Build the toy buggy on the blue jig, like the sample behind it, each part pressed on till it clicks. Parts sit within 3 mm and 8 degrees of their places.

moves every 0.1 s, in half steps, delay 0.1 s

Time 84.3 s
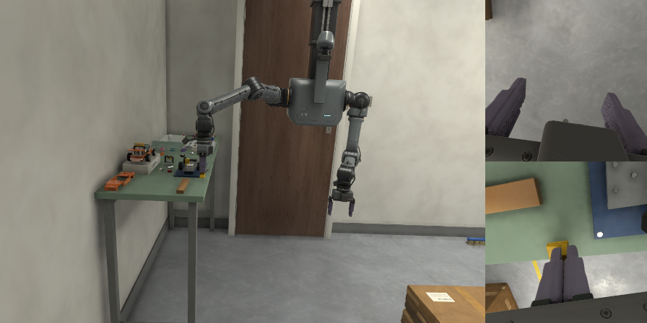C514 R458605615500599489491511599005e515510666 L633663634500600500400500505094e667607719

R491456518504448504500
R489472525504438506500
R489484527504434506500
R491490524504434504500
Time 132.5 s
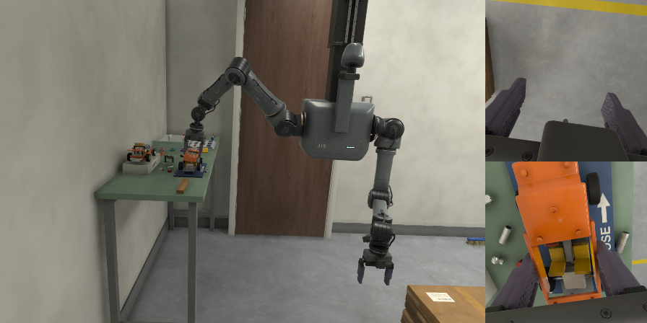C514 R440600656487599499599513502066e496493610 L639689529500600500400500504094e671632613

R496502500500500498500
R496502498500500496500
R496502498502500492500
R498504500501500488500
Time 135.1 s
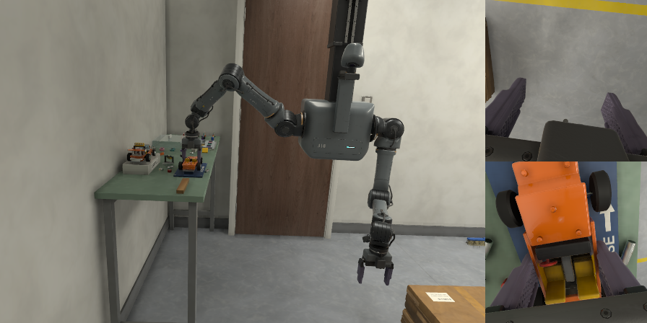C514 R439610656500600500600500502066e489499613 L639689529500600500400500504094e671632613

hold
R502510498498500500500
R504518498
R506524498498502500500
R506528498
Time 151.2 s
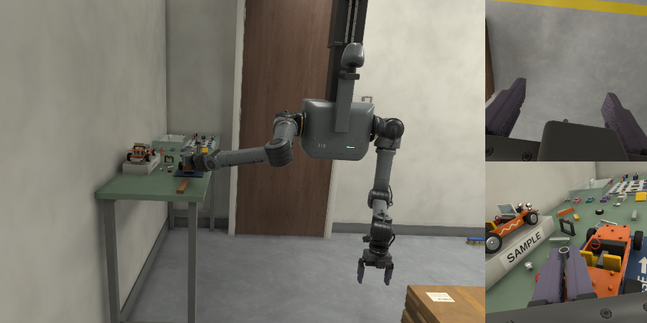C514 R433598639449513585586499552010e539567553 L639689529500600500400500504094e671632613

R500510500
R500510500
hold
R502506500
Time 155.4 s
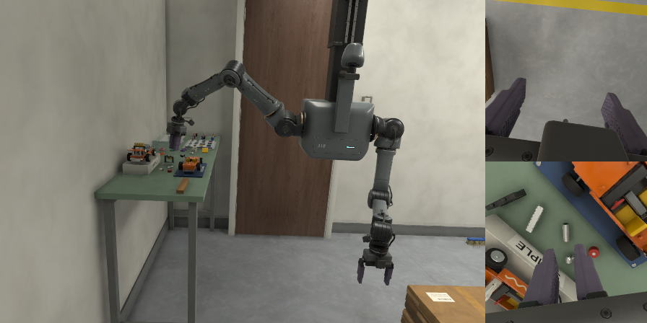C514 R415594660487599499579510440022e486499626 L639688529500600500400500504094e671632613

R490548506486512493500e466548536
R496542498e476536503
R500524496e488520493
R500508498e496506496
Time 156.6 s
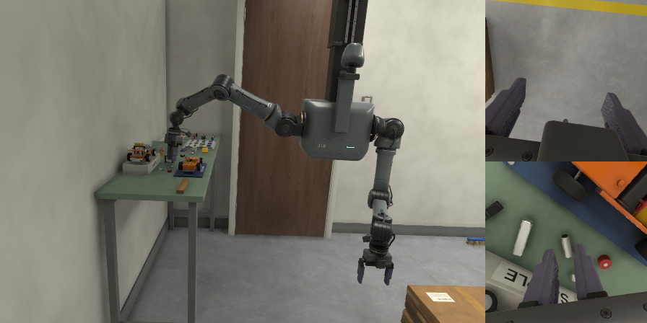C514 R412610660491599490575500434022e478512628 L639688529500600500400500504094e671632613

R498536496e486532493
R496528498
R498522498
R498518498
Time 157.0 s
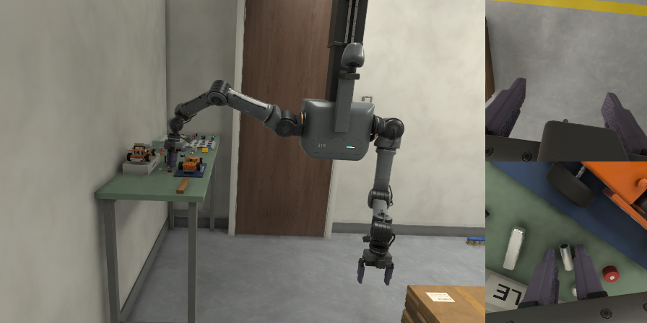C514 R412617660491599490574499433022e475518628 L639688529500600500400500504094e671632613

hold
hold
R500500500500500500478
R500500500
hold
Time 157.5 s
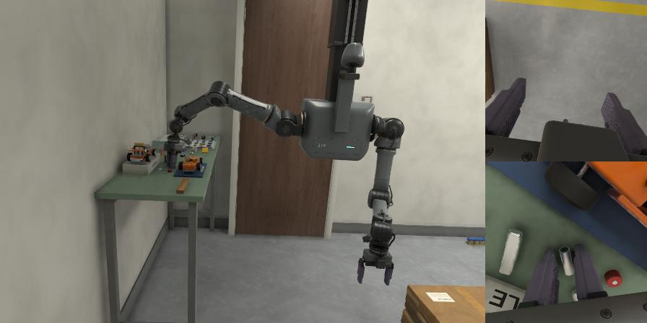C514 R412618660491599490574499433022e475518628 L639688529500600500400500504094e671632613

hold
hold
hold
hold
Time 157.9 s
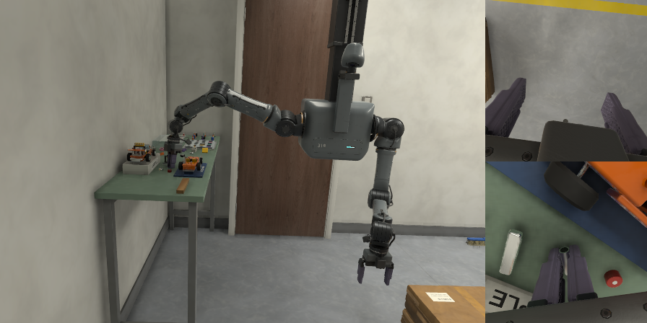C514 R412618660491599490574499433010e475518628 L639688529500600500400500504094e671632613

hold
R500480500
R502458498502500500500
R506438496508498496500
R514428493516498491500
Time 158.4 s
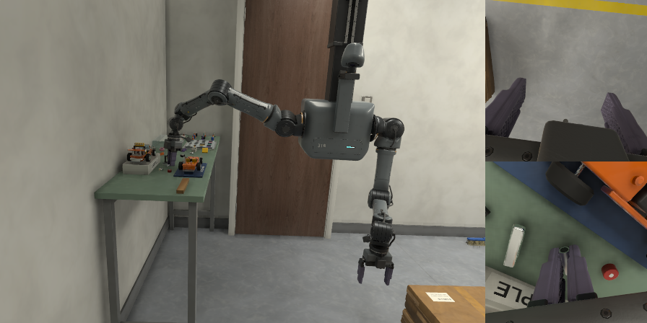C514 R412612659492599491574500433010e477514626 L639688529500600500400500504094e671632613

R529432487531496482500
R545446478547492472500
R551462474555492467500e529502402
R553474473556492465500e530508412
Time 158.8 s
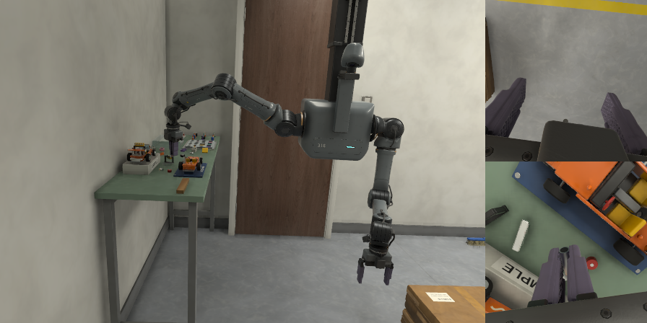C514 R419598656507598518578506437010e483510608 L639689529500600500400500504094e671632613

R551478476554492463500e530516418
R551478476554492463500e526528423
R551476474552494463500
R549474470552494463500
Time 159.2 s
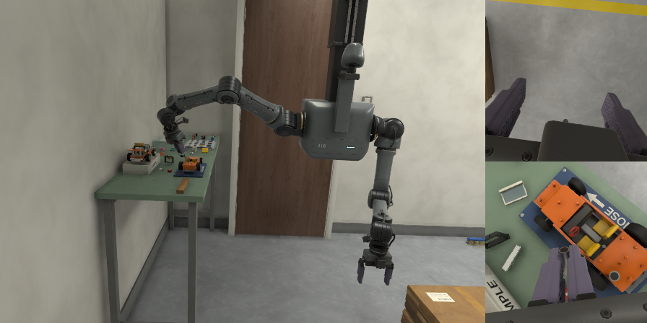C514 R430592650530577556583508445010e489516590 L639688529500600500400500504094e671632613

R547474470552496463500
R547478472550496464500
R543488472546498466500
R539502472541498468500
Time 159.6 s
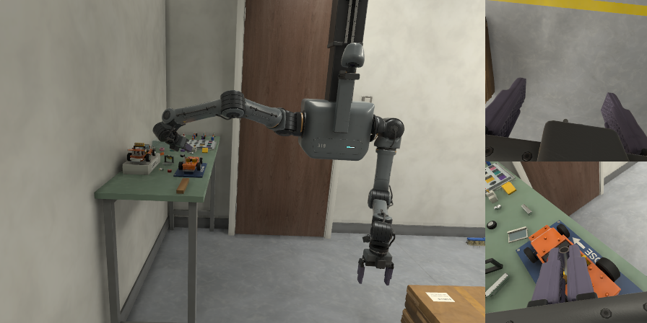C514 R441587643544539581587504451010e494532577 L639688529500600500400500504094e671632613

R529524479531500477500
R517540487521500485500e507558486
R508542496510500492500e504540492
R502536498
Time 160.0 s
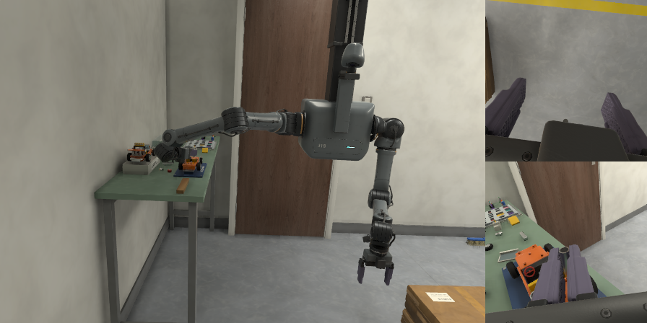C514 R446593639548514587588500452010e495544573 L639689529500600500400500504094e671632613

R500520500
hold
hold
hold
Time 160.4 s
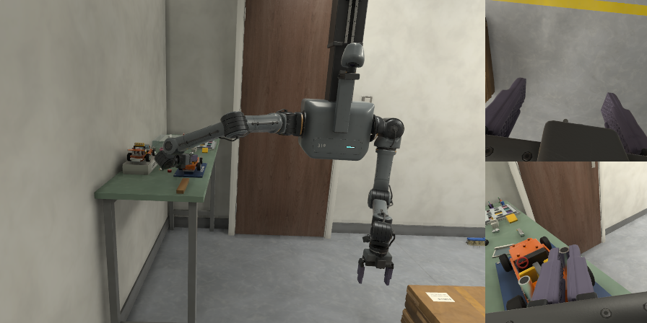C514 R446597639548514587588500452010e495545573 L639688529500600500400500504094e671632613

R498504500
R498506500
R500508500
R500510500
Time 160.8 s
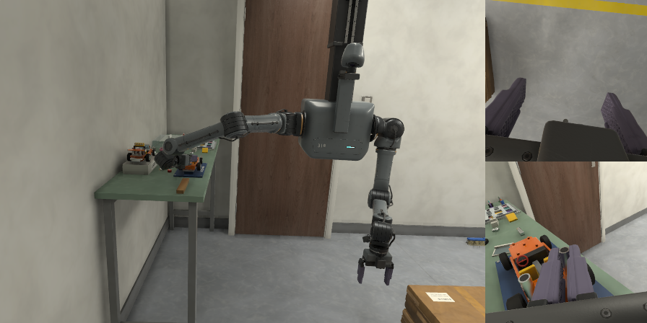C514 R446598639548514587588500452010e494546574 L639688529500600500400500504094e671632613

R500510500
R500510500
hold
hold
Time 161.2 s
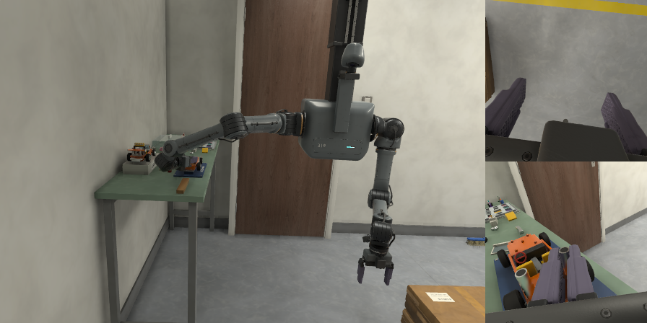C514 R446599639548513587587500451010e494546574 L639688529500600500400500504094e671632613

R500508500498498502500
R498510498496498504500
R498514498494498504500
R498516498492498502500
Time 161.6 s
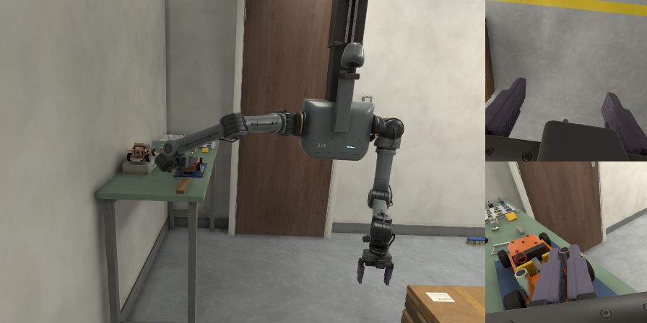C514 R446599639548513587587501452010e494546574 L639689529500600500400500504094e671632613

R498518498
R498518498492496504500
hold
hold
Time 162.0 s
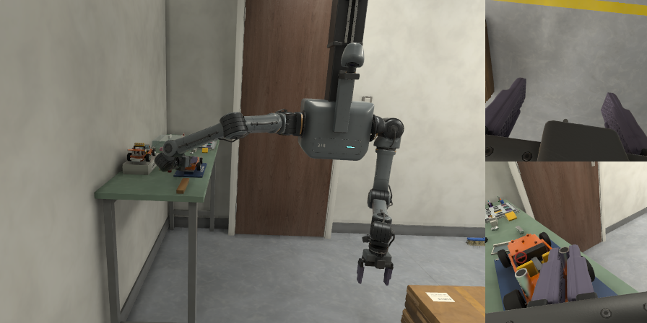C514 R446599639548514587588500452010e494546574 L638689529500600500400500504094e671632613

R498522496
R498526496490496504500
R498528496488496507500
hold
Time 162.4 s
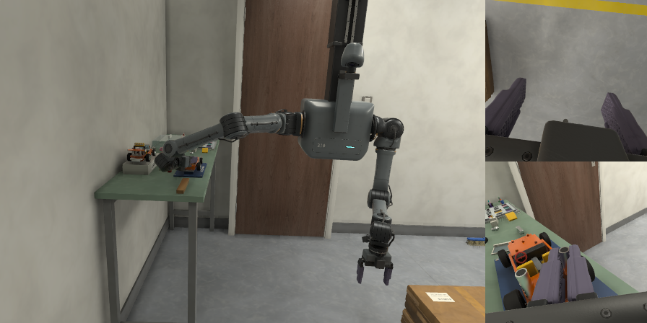C514 R446600639548514587587501452010e494546574 L638689529500600500400500504094e671632613

hold
R498528498488496505500
hold
R498528498
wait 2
R498520498492496502500
R500512498496498502500
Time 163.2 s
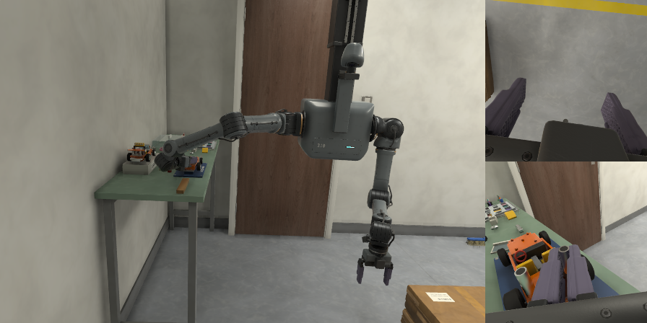C514 R446600639548514587587500451010e494546574 L638689529500600500400500504094e671632613

R500506500498498502500
R500502500500498500510
R500500500500500500506
hold
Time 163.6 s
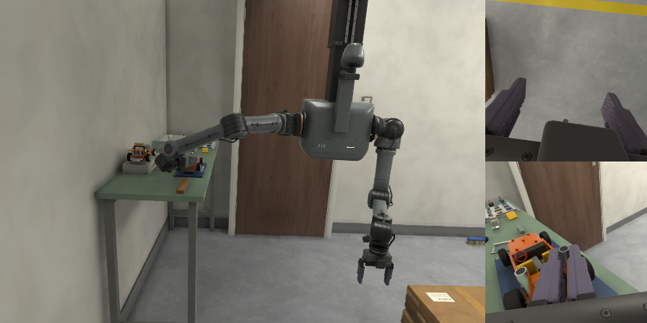C514 R446600639547513587588500452010e494547574 L639688529500600500400500504094e671632613

hold
hold
hold
R498500496
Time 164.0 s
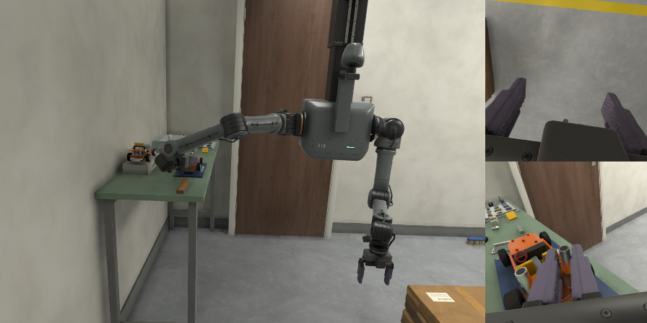C514 R446600639548514587588500452016e494546574 L639688529500600500400500504094e671632613

R489496479498500500500
R480490461494500502500
R482486469477500513500
R493484488457500522500
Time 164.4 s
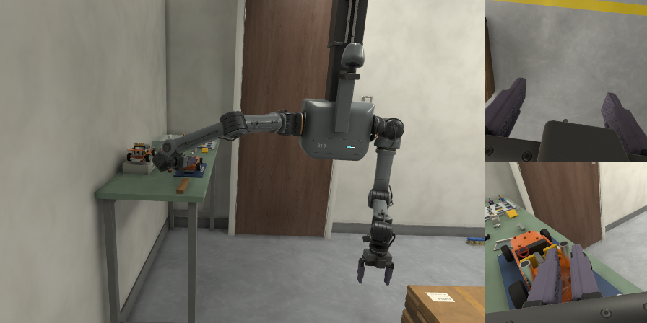C514 R443598633547519586588500452016e494540575 L639688529500600500400500504094e671632613

R502484504447500529500
R507486514443500531500
R507486516441500531500e527388531
R507484514441500531484
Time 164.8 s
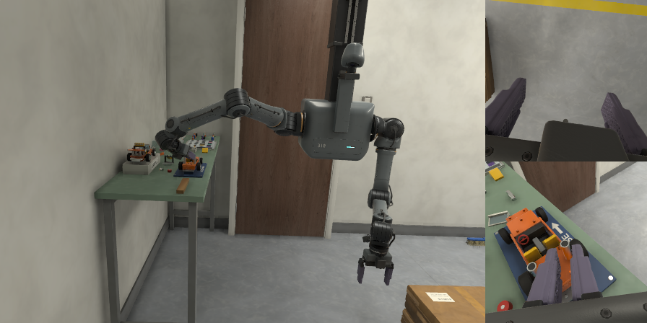C514 R444595635538561569588500452016e499514580 L639688529500600500400500504094e671632613

R506482510443500531500
R504482510443500531500
R504482510443500529500
R504482508447500527500
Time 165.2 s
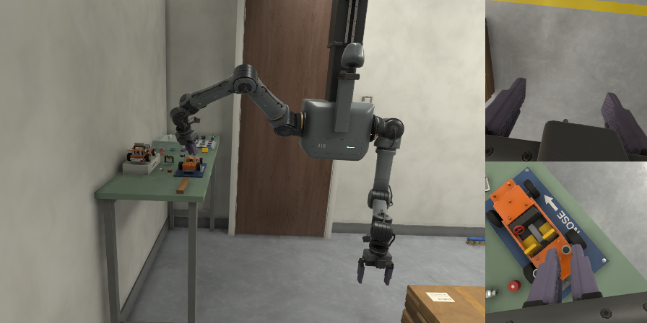C514 R445591637519592535588500452016e506493593 L639688529500600500400500504094e671632613

R504488506453500524500
R502500504461500522500
R502518502477500513500
R502532502490500504500
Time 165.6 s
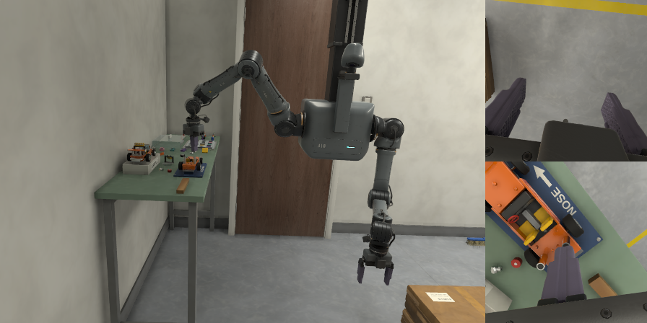C514 R446589638501600503588500452000e508484605 L639688529500600500400500504094e671632613

R500524500496500502500
hold
hold
hold
